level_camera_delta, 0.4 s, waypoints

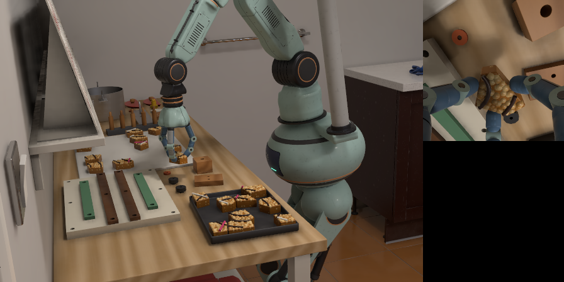R -133 485 1538, -1 100 0, 75 1 -66, 39, tips 0 -27 146, 25 14 147, -24 14 147. Base. Camera 1418, -2 28 96, 100 6 0

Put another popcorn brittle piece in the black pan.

R571500398499452500486t500503499i495497498m504497498 B500500500
